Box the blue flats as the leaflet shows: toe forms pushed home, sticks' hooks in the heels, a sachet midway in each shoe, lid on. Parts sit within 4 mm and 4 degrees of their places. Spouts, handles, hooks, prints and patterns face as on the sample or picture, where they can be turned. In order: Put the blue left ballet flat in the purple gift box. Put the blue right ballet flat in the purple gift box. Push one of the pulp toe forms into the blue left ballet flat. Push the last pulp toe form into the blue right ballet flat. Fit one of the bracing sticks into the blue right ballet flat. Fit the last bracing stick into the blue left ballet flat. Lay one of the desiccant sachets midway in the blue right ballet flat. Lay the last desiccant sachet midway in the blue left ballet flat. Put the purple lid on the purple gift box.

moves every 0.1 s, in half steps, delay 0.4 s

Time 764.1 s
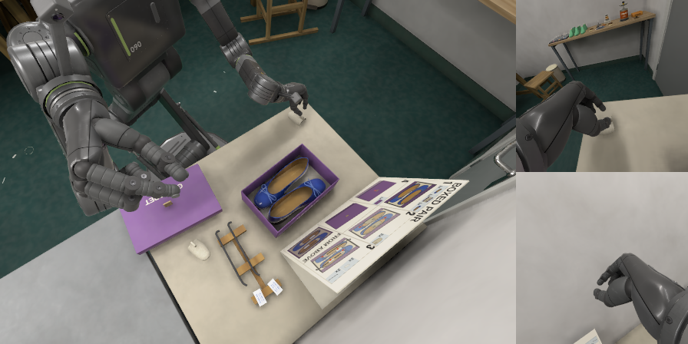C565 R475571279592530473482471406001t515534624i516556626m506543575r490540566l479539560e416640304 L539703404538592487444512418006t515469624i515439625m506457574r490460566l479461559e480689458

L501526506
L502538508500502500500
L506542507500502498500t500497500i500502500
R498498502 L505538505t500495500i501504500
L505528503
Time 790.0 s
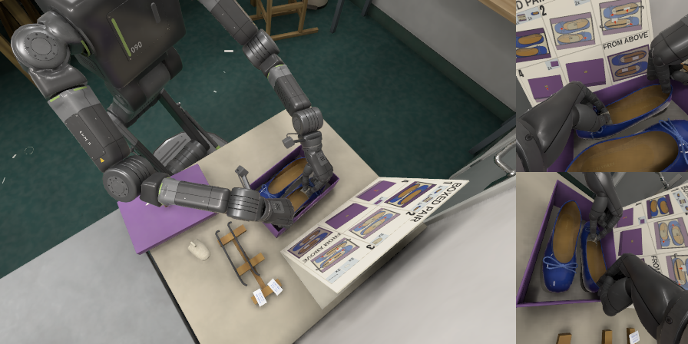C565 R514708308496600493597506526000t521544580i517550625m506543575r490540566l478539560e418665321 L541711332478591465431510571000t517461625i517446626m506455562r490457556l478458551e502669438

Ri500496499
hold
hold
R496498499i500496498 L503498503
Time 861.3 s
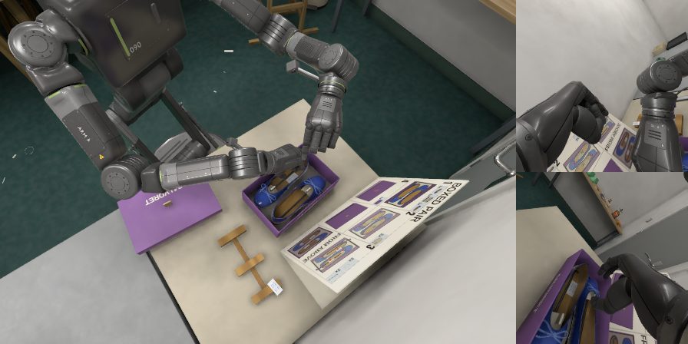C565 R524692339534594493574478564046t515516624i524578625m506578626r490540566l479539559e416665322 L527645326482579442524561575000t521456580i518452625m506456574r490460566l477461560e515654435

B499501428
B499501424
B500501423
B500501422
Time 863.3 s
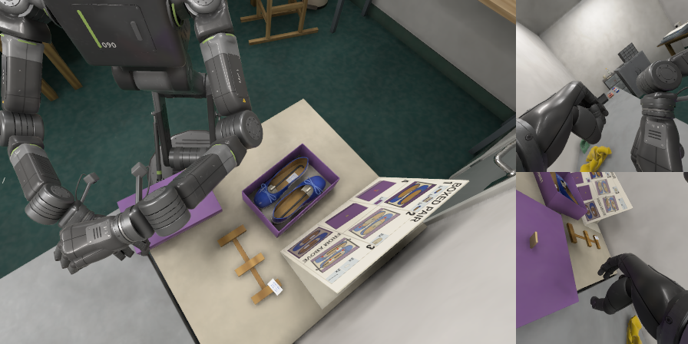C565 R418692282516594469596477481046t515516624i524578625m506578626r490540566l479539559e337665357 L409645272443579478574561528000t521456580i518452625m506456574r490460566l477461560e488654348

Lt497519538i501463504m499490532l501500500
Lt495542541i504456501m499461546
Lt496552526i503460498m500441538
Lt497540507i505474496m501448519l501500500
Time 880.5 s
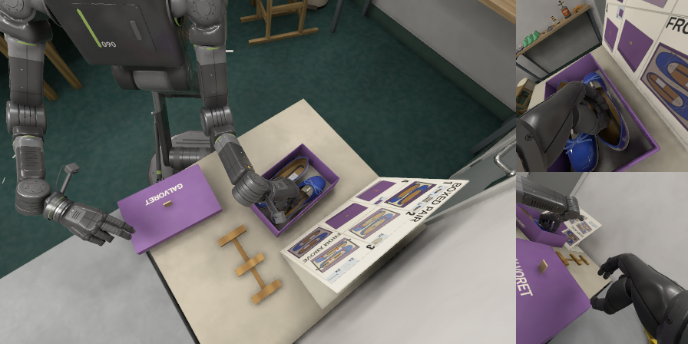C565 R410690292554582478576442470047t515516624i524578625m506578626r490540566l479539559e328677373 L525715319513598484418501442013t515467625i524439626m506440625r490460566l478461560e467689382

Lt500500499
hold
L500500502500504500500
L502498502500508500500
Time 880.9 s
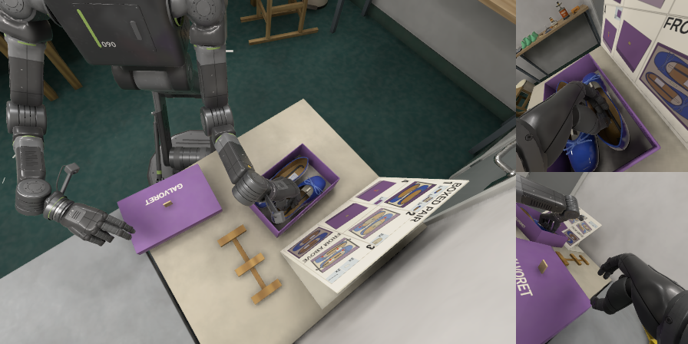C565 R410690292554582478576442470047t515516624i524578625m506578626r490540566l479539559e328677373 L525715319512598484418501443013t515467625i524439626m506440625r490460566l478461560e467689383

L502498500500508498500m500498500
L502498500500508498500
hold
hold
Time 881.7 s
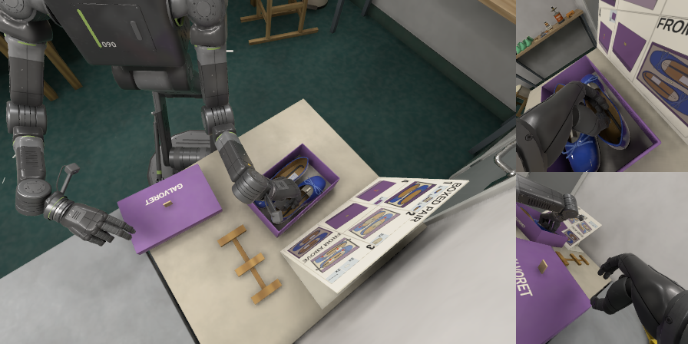C565 R410690292554582479576442470047t515516624i524578625m506578626r490540566l479539559e328677373 L525715319512598483414501448014t515467624i524439626m506438625r490460566l478461560e468690384

hold
hold
hold
hold
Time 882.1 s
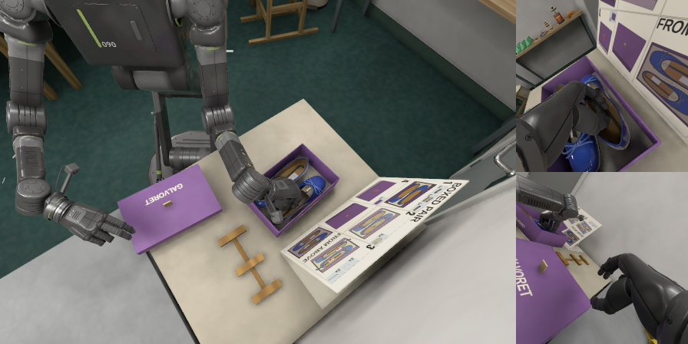C565 R410690292554582478576442470047t515516624i524578625m506578626r490540566l479539559e328677373 L525715319512598483414502448013t515467625i524439626m506439625r490460566l478461560e468690384

hold
Lt500501499
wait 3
Lt500500501
hold
hold
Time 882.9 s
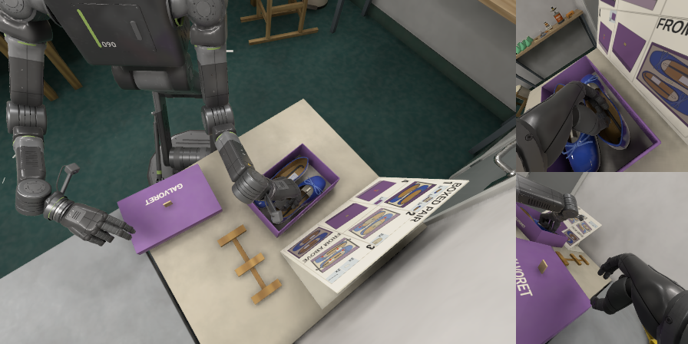C565 R410690292554582479576442470047t515516624i524578625m506578626r490540566l479539559e328677373 L525715319512598483414501448013t515467624i524439626m506439625r490460566l478461560e468690384

hold
L500500502500504500500
L500500500500506500500
L502500500500506500500
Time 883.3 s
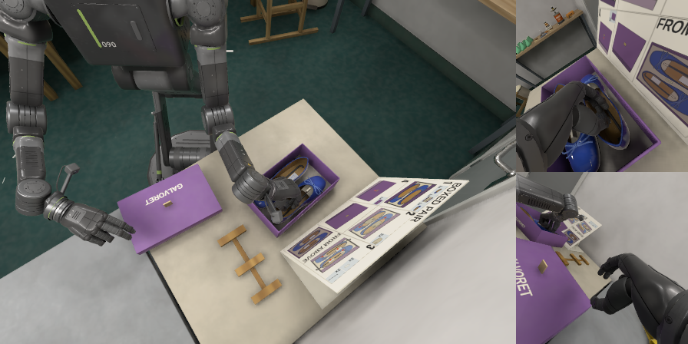C565 R410690292554582478576442470047t515516624i524578625m506578626r490540566l479539559e328677373 L525715319512598483414502448013t515467624i524439626m506439625r490460566l478461560e468690384

L502498500500506500500
L500494500t500500499
L500488500
L500476502
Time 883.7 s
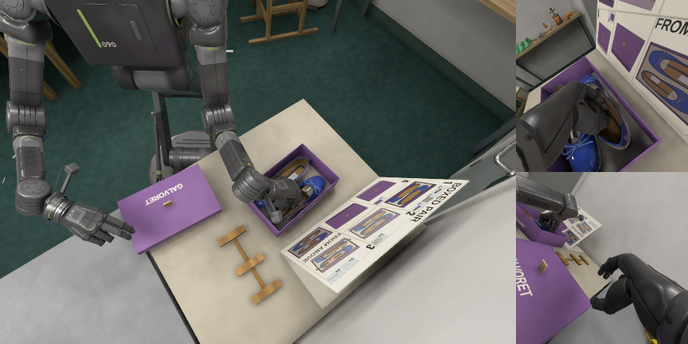C565 R410690292554582478576442470047t515516624i524578625m506578626r490540566l479539559e328677373 L525715319512598483413502450013t515467625i524439626m506439625r490460566l478461560e468690385

L502464502
L500450500
L500438500t500500501
L500428502
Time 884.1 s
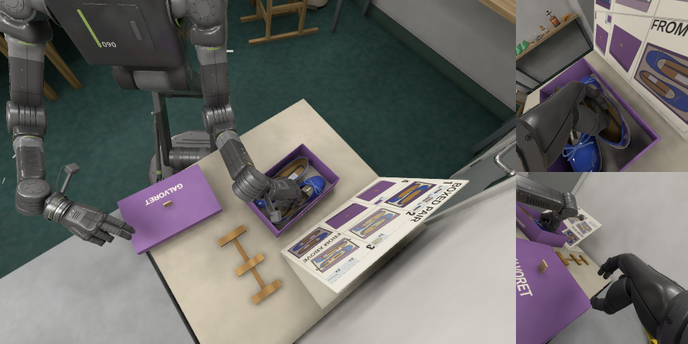C565 R410690292554582479576442470047t515516624i524578625m506578626r490540566l479539559e328677373 L525714319511598483412502453013t515467624i524439626m506439625r490460566l478461560e468690385

L500424502e517486474
L498438502
L500458502
L500478502
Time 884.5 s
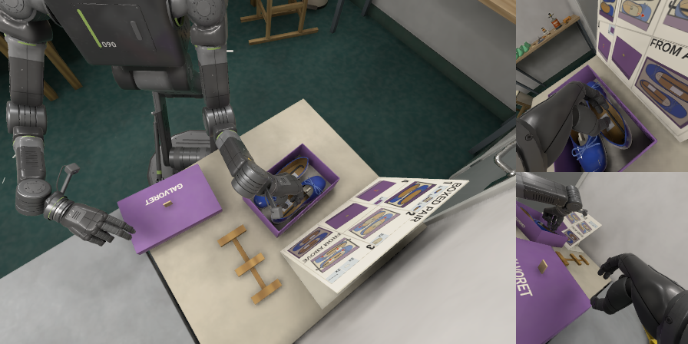C565 R410690292554582479576442470047t515516624i524578625m506578626r490540566l479539559e328677373 L525705318511598483412502453013t515467624i524439626m506439625r490460566l478461560e469689382

L500486502
hold
hold
hold
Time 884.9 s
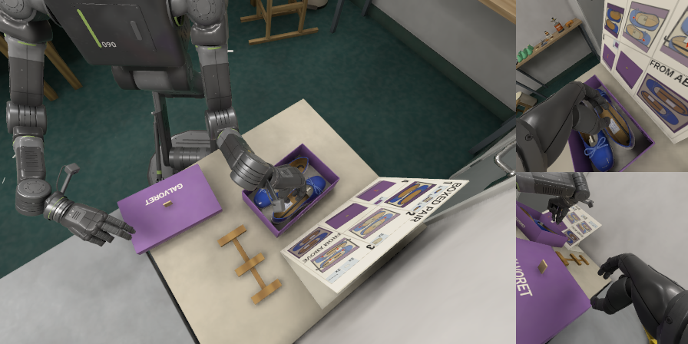C565 R410690292554582479576442470047t515516624i524578625m506578626r490540566l479539559e328677373 L525693318511598483412502453013t515467625i524439626m506439625r490460566l478461560e472687378

L495508497499496506500
L490518492500494510500
L484530485502488518500
L479538480503486522500
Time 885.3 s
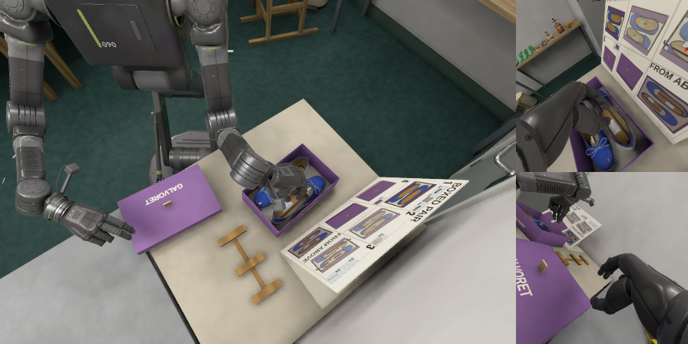C565 R410690292554582479576442470047t515516624i524578625m506578626r490540566l479539559e328677373 L525692318511598483412502453013t515467625i524439626m506439625r490460566l478461560e472686377

L479540480503486522500
L482538483501488516500
L488534490500492510500
L492528493
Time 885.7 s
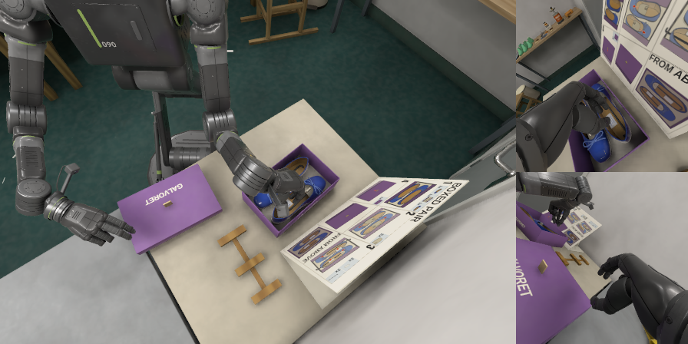C565 R410690292554582478576442470047t515516624i524578625m506578626r490540566l479539559e328677373 L523696316503599484415494447013t515467625i524439626m506439625r490460566l478461560e470685375

L493524497500500502500
L493522497
L493514497
L495504497
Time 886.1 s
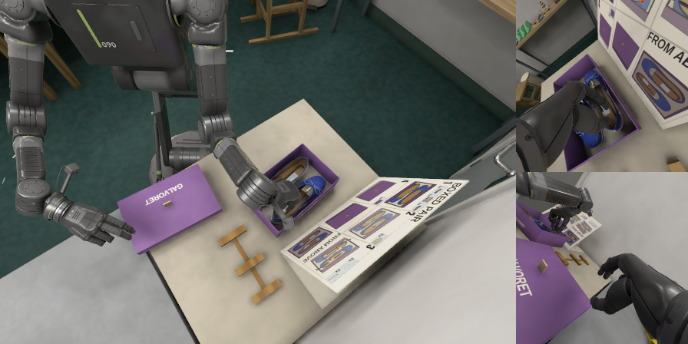C565 R410690292554582479576442470047t515516624i524578625m506578626r490540566l479539559e328677373 L519704313494599485420486441013t515467625i524439626m506439625r490460566l478461560e468682370

L493498497
L493498497
Lt500501500e507502503
L498498498
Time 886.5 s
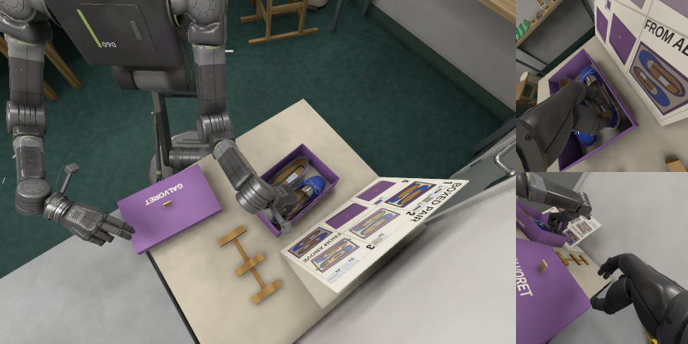C565 R410690292554582479576442470047t515516624i524578625m506578626r490540566l479539559e328677374 L518708312494599485420486441013t515467625i524439626m506439625r490460566l478461560e467682371

hold
hold
hold
hold
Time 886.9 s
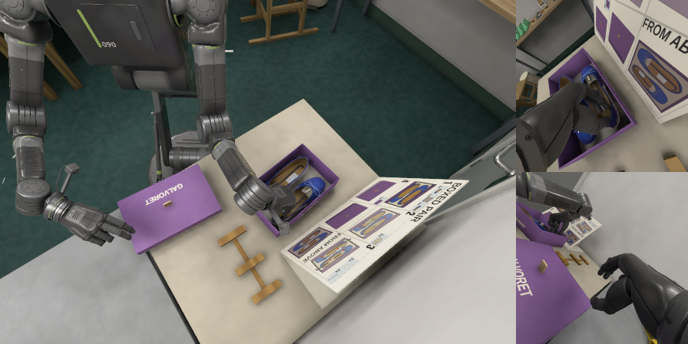C565 R410690292554582479576442470047t515516624i524578625m506578626r490540566l479539559e328677373 L517708311494599485420486441013t515467625i524439626m506439625r490460566l478461560e467682371

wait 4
L508492509
L516488515502500500500e516504507
L521490520508500498500
L521496520518500498500
L525500523530498498500e511484477
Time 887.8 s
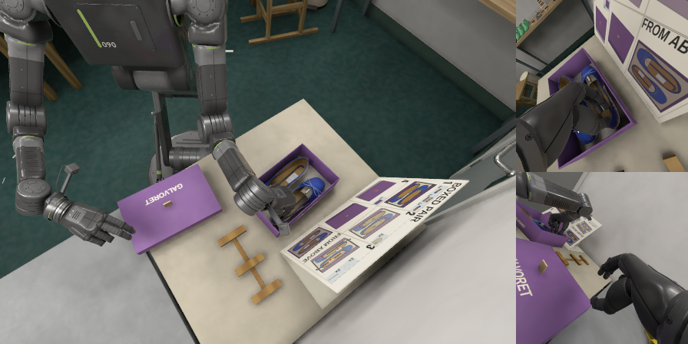C565 R410690292554582479576442470047t515516624i524578625m506578626r490540566l479539559e328677373 L517708311494599485420486442013t515467625i524439626m506439625r490460566l478461560e467682371

L530502526538498496500e503476467
L528504527540498496500e501474467
L526504525538498496500e504478472
L525504523528500496500e511486483
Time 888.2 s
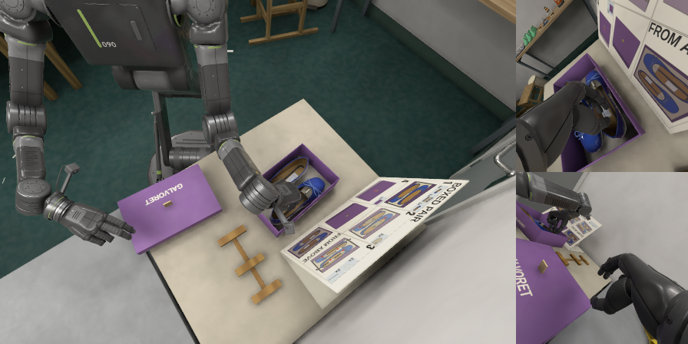C565 R410690292554582478576442470047t515516624i524578625m506578626r490540566l479539559e328677373 L522707315495600493420492440013t515467625i524439626m506439625r490460566l478461560e471682371

L523508522518500498500
L519512521
L516514519
L513508514
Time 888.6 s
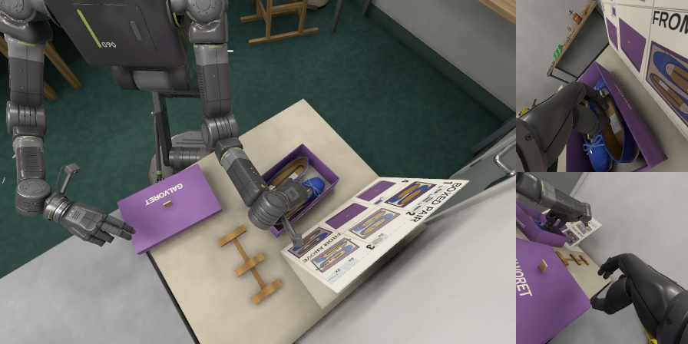C565 R410690292554582479576442470047t515516624i524578625m506578626r490540566l479539559e328677373 L527708321497598520421510439013t515467625i524439626m506439625r490460566l478461560e472678365

L508502509
L503500505
L503498505
L503498505
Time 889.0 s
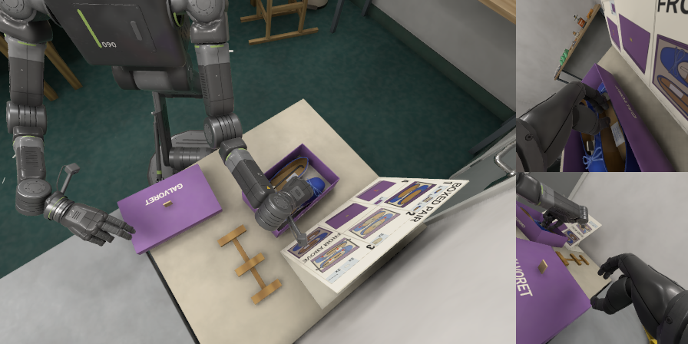C565 R410690292554582478576442470047t515516624i524578625m506578626r490540566l479539559e328677374 L532711325497597525421514440013t515467625i524439626m506439625r490460566l478461560e474678365

hold
hold
hold
L501496504
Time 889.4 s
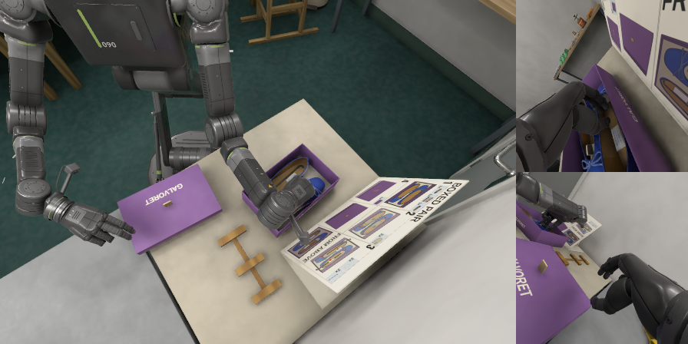C565 R410690292554582479576442470047t515516624i524578625m506578626r490540566l479539559e328677374 L533711325497597525421513440013t515467625i524439626m506439625r490460566l478461560e475678366

L503496503
L503498505
L503498505
hold
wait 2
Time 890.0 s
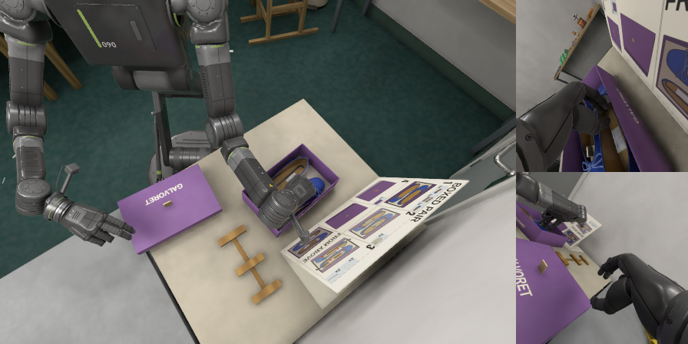C565 R410690292554582479576442470047t515516624i524578625m506578626r490540566l479539559e328677373 L533711326497597525421513440013t515467625i524439626m506439625r490460566l478461560e475679366

L501498504
hold
L503498505
hold
L503498503i500498500
hold
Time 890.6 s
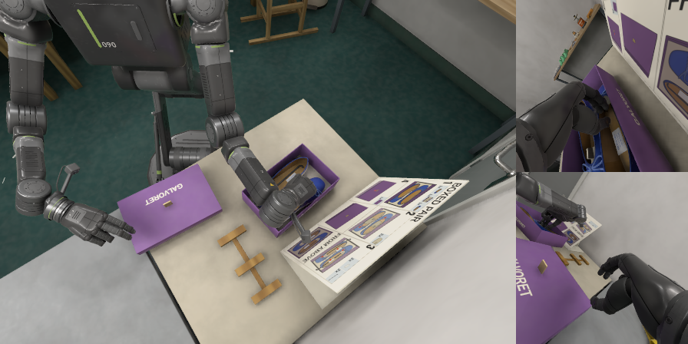C565 R410690292554582479576442470047t515516624i524578625m506578626r490540566l479539559e328677373 L534711326497597525421513440013t515467625i524440625m506439625r490460566l478461560e475679367

hold
hold
L496492499i500498501
L493486497i500498501
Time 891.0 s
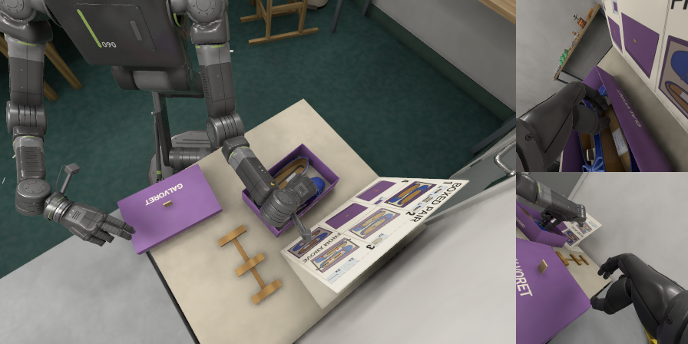C565 R410690292554582479576442470047t515516624i524578625m506578626r490540566l479539559e328677374 L534711327497597525421513440013t515467625i524440625m506439625r490460566l478461560e475679367

L493478497
L496472499i500501500
L498460500e486488485
L500446502e479482478
L498438502e478478472
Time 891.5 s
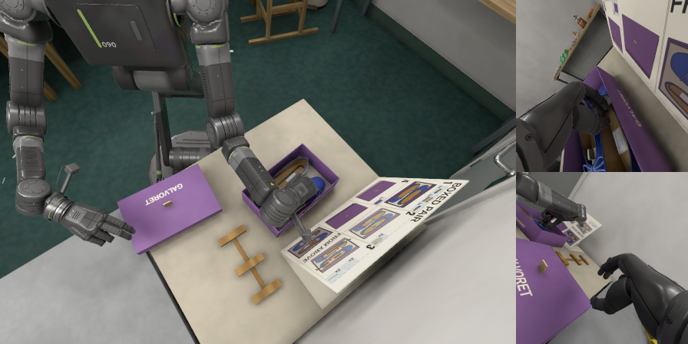C565 R410690292554582479576442470047t515516624i524578625m506578626r490540566l479539559e328677373 L534710326497597525421513440014t515467625i524438626m506439625r490460566l478461560e475679367

L498436502e482478473
L498448502e485480479
L500464502e490484484
L500480502e492490490
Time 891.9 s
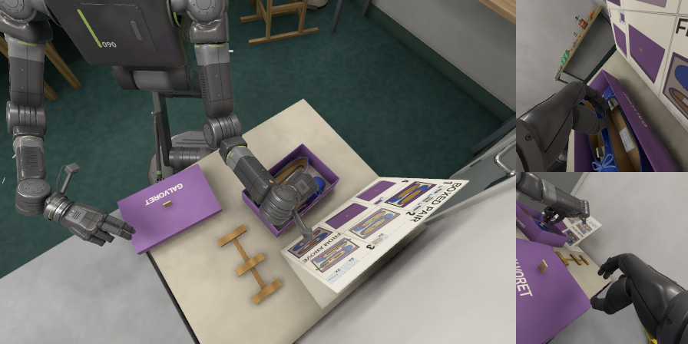C565 R410690292554582478576442470047t515516624i524578625m506578626r490540566l479539559e328677373 L534703326497597525421513440013t515467625i524439626m506439625r490460566l478461560e473677364

Le492492491
L498494502
hold
hold
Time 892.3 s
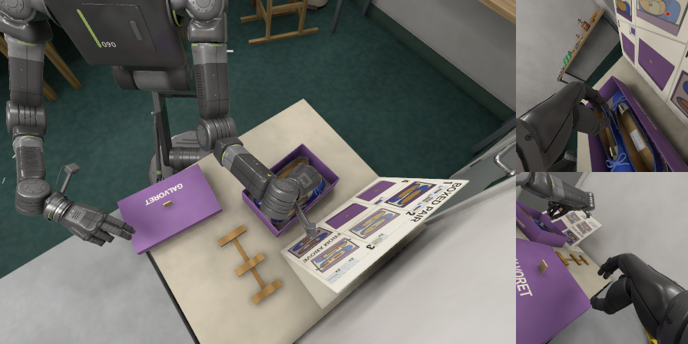C565 R410690292554582478576442470047t515516624i524578625m506578626r490540566l479539559e328677373 L534693326497597525421513440013t515467625i524439626m506439625r490460566l478461560e470673360

hold
L497498497500506502500t500504500i500497500m500497500
L494498489501514506500
L490498480500526510500t500503500m500497500
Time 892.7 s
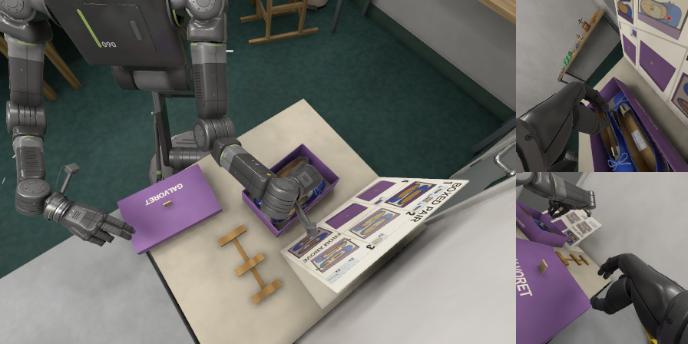C565 R410690292554582478576442470047t515516624i524578625m506578626r490540566l479539559e328677374 L533691326497597525421513440013t515467625i524439626m506439625r490460566l478461560e469672359

L486498474499536513500e495506505
L481498467499546516500e495508507
L479500461498554521500e502508508
L478498456499558523500e501504504
L478498456499558523500
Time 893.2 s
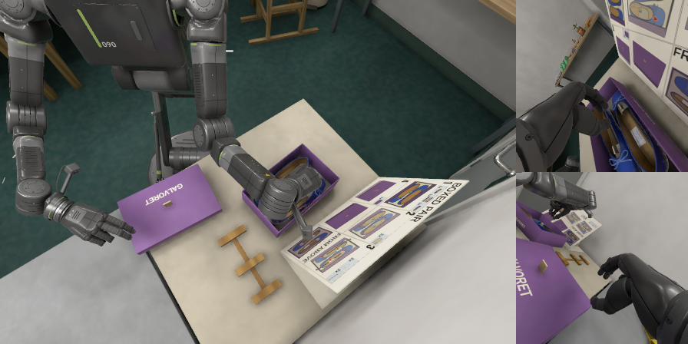C565 R410690292554582479576442470047t515516624i524578625m506578626r490540566l479539559e328677374 L532692324496596526415511448019t515471625i524436626m506436625r490460566l478461560e468672359

L477498458499556523500
L477498458499558523500
L475498458498558521500
L475498458498558519500
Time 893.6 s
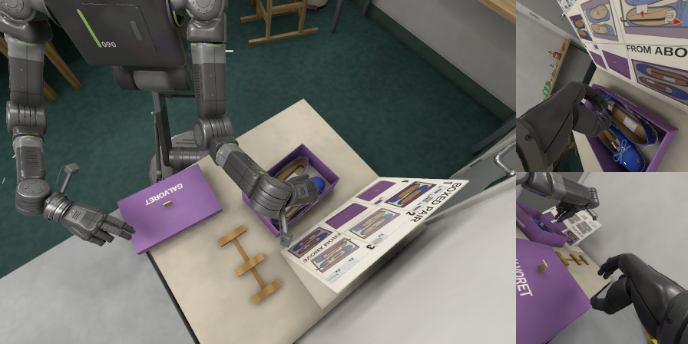C565 R410690292554582479576442470047t515516624i524578625m506578626r490540566l479539559e328677374 L528692316492596528402498481020t515471625i524436626m506436625r490460566l478461560e468673360

L472498463499558516500
L469498468501560514500
L465500473502560510500
L462500475501562506500e516516515
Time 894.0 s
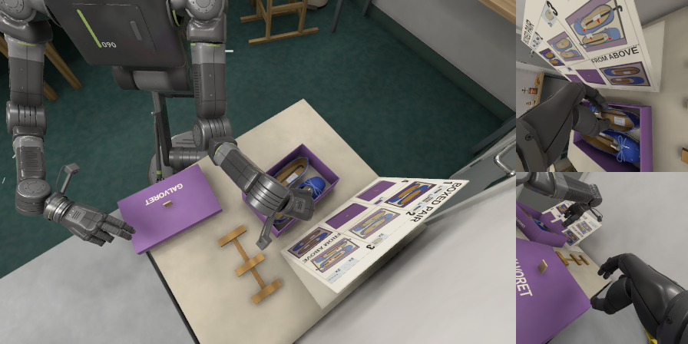C565 R410690292554582479576442470047t515516624i524578625m506578626r490540566l479539559e328677374 L524692307490594531404482521020t515471625i524436626m506436625r490460566l478461560e467672359

L461498480501562504500e518518519
L462498484501562504500e511514514
L459498482499562506500
L459500482501562506500
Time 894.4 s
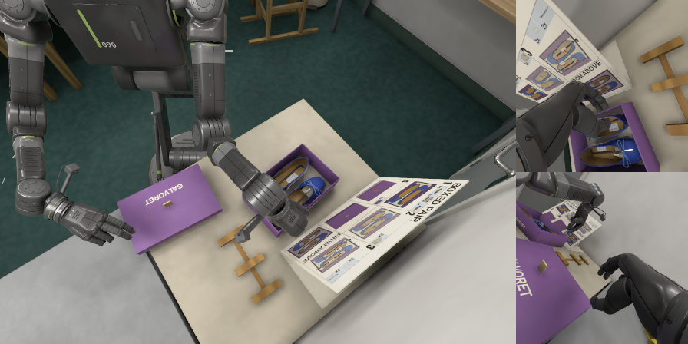C565 R410690292554582478576442470047t515516624i524578625m506578626r490540566l479539559e328677374 L518692300494593536423473558020t515471625i524436626m506436625r490460566l478461560e467672359

L459498482501560504500
L461498482501560504500
L460498484499562504500
L458498486499562504500e516504507
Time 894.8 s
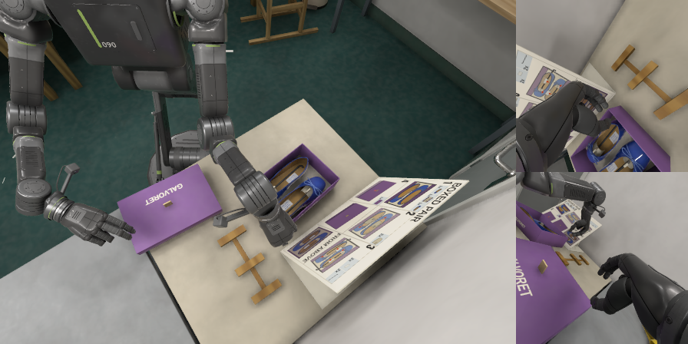C565 R410690292554582478576442470047t515516624i524578625m506578626r490540566l479539559e328677374 L510692296508593536456471585020t515471625i524436626m506436625r490460566l478461560e469675361

L458498493498562502500e540510514
L460498496498556502500e555510519
L474500502498536502500e540508514
hold
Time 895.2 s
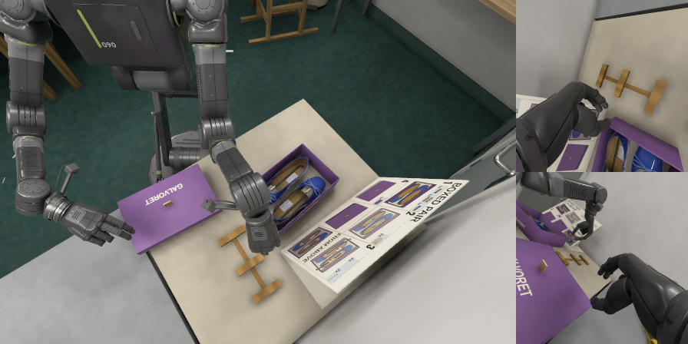C565 R410690292554582479576442470047t515516624i524578625m506578626r490540566l479539559e328677374 L503692291520593531496469595020t515471625i524436626m506436625r490460566l478461560e470675362

hold
hold
L478496503498524500500e526502509
L459496507496548501500e549504518
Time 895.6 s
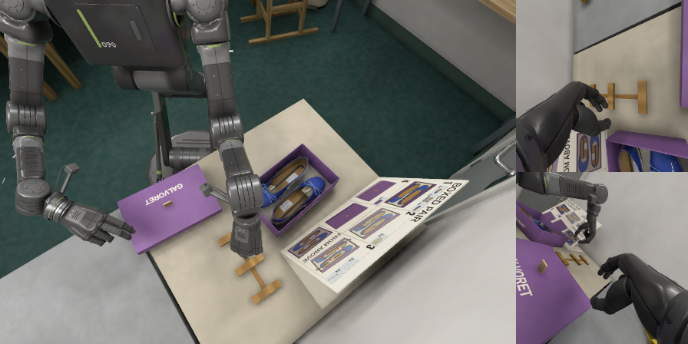C565 R410690292554582478576442470047t515516624i524578625m506578626r490540566l479539559e328677374 L495692289529593521531470590020t515471625i524436626m506436625r490460566l478461560e478677365

L449498511496562501500e543506517
L449500511495562503500e519504512
L447500509495562503500
L447498509495562503500
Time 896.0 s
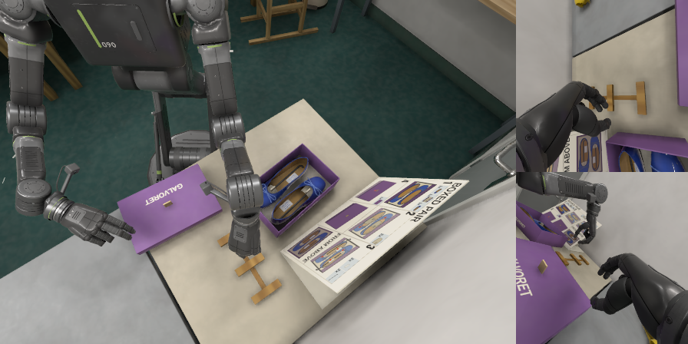C565 R410690292554582479576442470047t515516624i524578625m506578626r490540566l479539559e328677374 L494692289530594519537471588020t515471625i524436626m506436625r490460566l478461560e480677366

L449500511494562501500
L452498512495562503500
L452498514495560503500
L450498517495560505500
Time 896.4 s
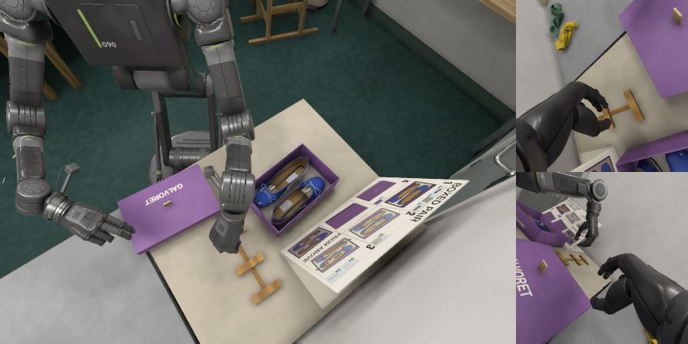C565 R410690292553582478576442470047t515516624i524578625m506578626r490540566l479539559e328677374 L484692290533594501571474565020t515471625i524436626m506436625r490460566l478461560e485678369

L449498521493560508500
L449498529492560510500e533498509
L449498538491560514500e559494516
L450500545489558517500e557492518
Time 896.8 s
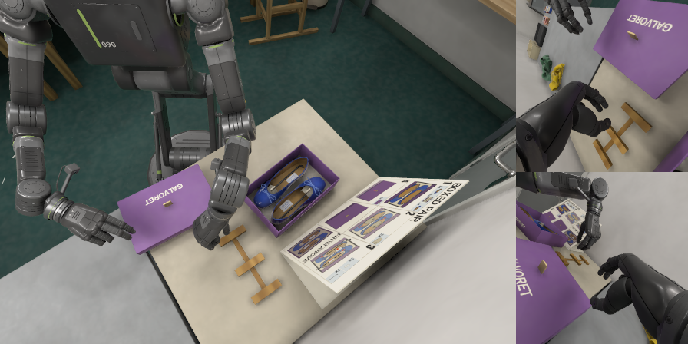C565 R410690292554582479576442470047t515516624i524578625m506578626r490540566l479539559e328677374 L473692292529594484593477530020t515471625i524436626m506436625r490460566l478461560e486678369

L451500547490558519500e547492519
L449500548490558521500e528498515
L449500548490558521500e521498510
L447500548492556520500e516496507
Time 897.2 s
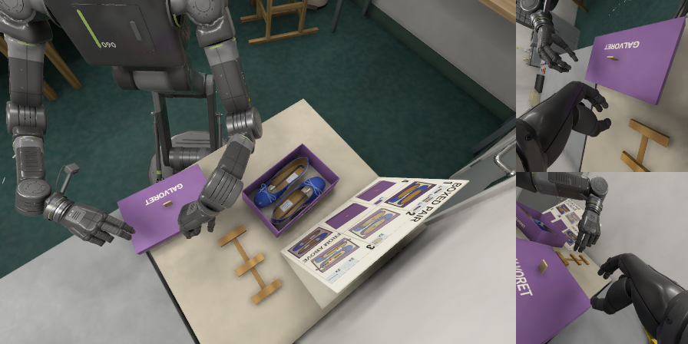C565 R410690292554582479576442470047t515516624i524578625m506578626r490540566l479539559e328677374 L462693296513594469598483490020t515471625i524436626m506436625r490460566l478461560e492678371

L449498548492556520500e516490501
L450500545492556520500e513490495
L455500540492552518500
L460500533493542516500e498494492
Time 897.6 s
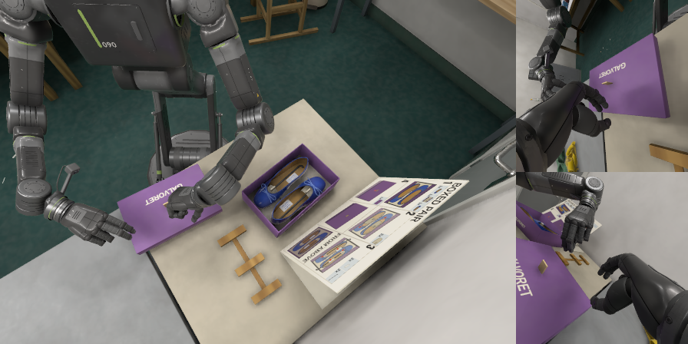C565 R410690292554582479576442470047t515516624i524578625m506578626r490540566l479539559e328677373 L451693305486592462587494452020t515471625i524436626m506436625r490460566l478461560e499677374

L471498525494530511500e502492491
L483498516495520507500e507490492
L492498510e503494495
L495498505500504502500
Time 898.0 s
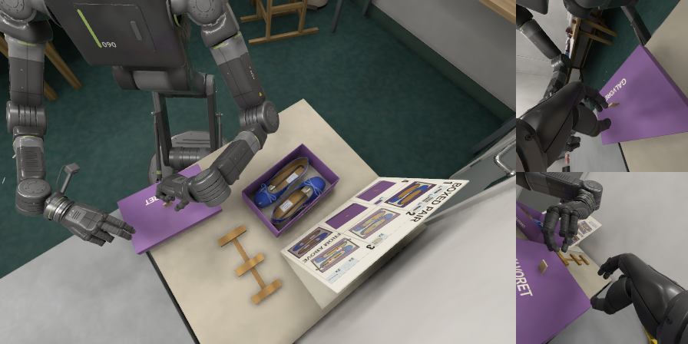C565 R410690292554582479576442470047t515516624i524578625m506578626r490540566l479539559e328677373 L440693314460586467563500422020t515471625i524436626m506436625r490460566l478461560e501676373

L499500504500502500500
hold
L500498502
hold
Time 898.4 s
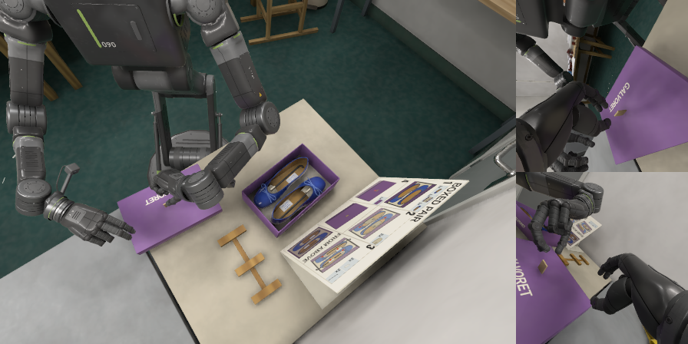C565 R410690292554582478576442470047t515516624i524578625m506578626r490540566l479539559e328677373 L435693318451582472550500413020t515471625i524436626m506436625r490460566l478461560e502674372

hold
L498512500
L498526498
L495540497
L493542497t500496500i500504500m500503500
L494538499t500493500i500506500m500505500
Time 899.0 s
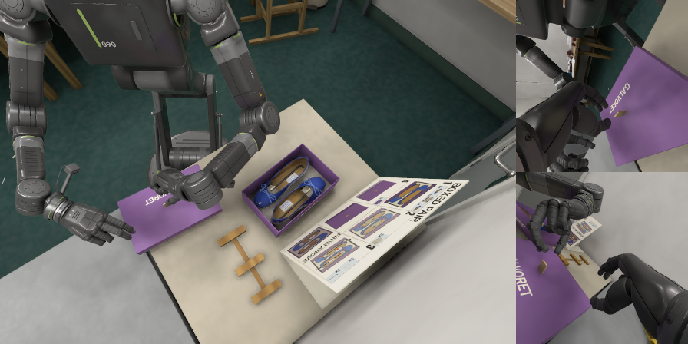C565 R410690292554582479576442470047t515516624i524578625m506578626r490540566l479539559e328677374 L435693318450582472549500413020t515471625i524436626m506436625r490460566l478461560e502674372

L496526499i500506500m500505500
L496512501t500494500i500507500m500505500
Lt500495500i500507500m500505500
Lt500495500i500507500m500505500
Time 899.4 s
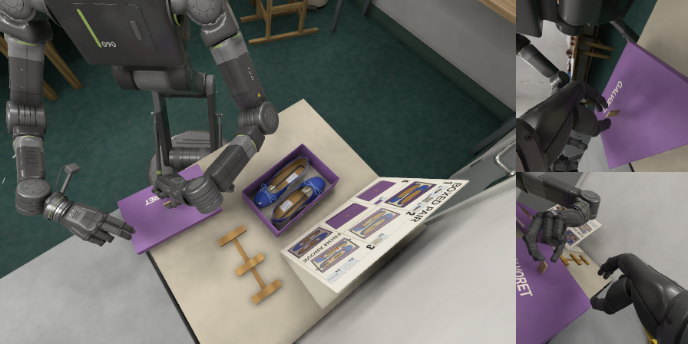C565 R410690292554582479576442470047t515516624i524578625m506578626r490540566l479539559e328677374 L434700318450582473549501413019t515470625i524437626m506436625r490460566l478461560e500676373

Lt500494500i500505499m500505500
Lt500499500i500502499m500505500
Lt501489496i498507497m500503498r500500499l501500499
Lt502481492i497510496m499506496r500500497l501500497
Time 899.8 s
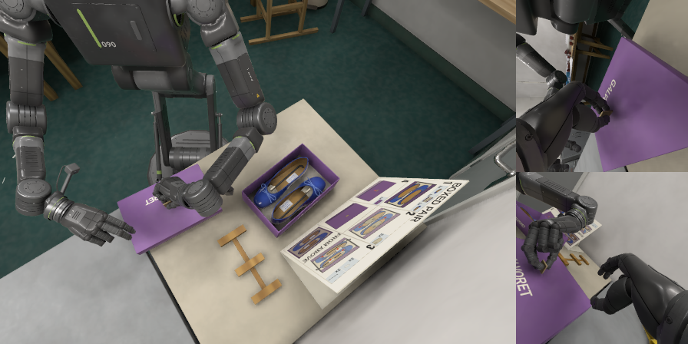C565 R410690292554582479576442470047t515516624i524578625m506578626r490540566l479539559e328677374 L433704317450582472549501413004t515463625i524445626m506442625r490460566l478461560e499676374

Lt503475489i496513495m499508494
L500498502t503477490r500500497
R500492502 L500490502r500500497l501500498
R500482502 L500478502t503478491r500500497l501500498
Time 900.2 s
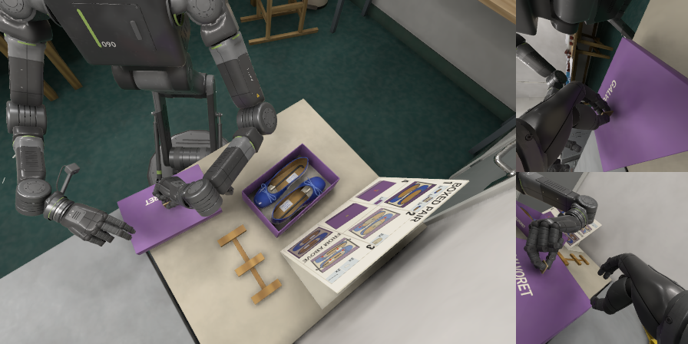C565 R410690292554582479576442470047t515516624i524578625m506578626r490540566l479539559e328677374 L433704317450582472549501413000t515462625i524447626m507447626r490460566l479461560e499676374

R498468502 L504462501r500500497l500500498
R498452502 L511446504r500500497l500500498
R500440502 L532442507500498502500
R500436502 L562450511500496502500r500499497l500499498
